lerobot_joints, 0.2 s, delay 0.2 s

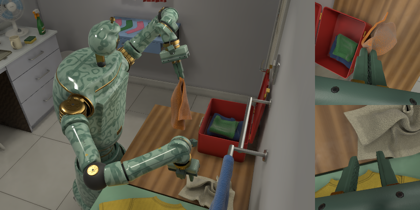R joints 90 48 -69 90 -126 107 -83, 588 -252 112, 9 24 -97, 100 -4 8, 30. L joints 149 26 -94 101 -95 98 -39, 476 43 383, 35 -20 -92, -94 -12 -33, 3. Torso joints 213. Base. Camera 752 -948 1026, -29 74 -61, 94 34 -4
{"right_j1.pos": 90.1, "right_j2.pos": 48.4, "right_j3.pos": -68.7, "right_j4.pos": 89.9, "right_j5.pos": -125.7, "right_j6.pos": 106.5, "right_j7.pos": -82.9, "right_grip.pos": 27, "left_j1.pos": 148.6, "left_j2.pos": 26.2, "left_j3.pos": -93.5, "left_j4.pos": 100.9, "left_j5.pos": -94.8, "left_j6.pos": 98.5, "left_j7.pos": -38.7, "left_grip.pos": 2, "t1.pos": 212.7, "forward.pos": 0.0, "left.pos": 0.0, "turn_left.pos": 0.0}

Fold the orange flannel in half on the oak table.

{"right_j1.pos": 90.1, "right_j2.pos": 48.4, "right_j3.pos": -68.7, "right_j4.pos": 89.9, "right_j5.pos": -125.7, "right_j6.pos": 106.5, "right_j7.pos": -82.9, "right_grip.pos": 27, "left_j1.pos": 148.6, "left_j2.pos": 26.0, "left_j3.pos": -93.6, "left_j4.pos": 100.5, "left_j5.pos": -94.6, "left_j6.pos": 98.7, "left_j7.pos": -39.4, "left_grip.pos": 1, "t1.pos": 212.7, "forward.pos": 0.1, "left.pos": 0.0, "turn_left.pos": 0.0}
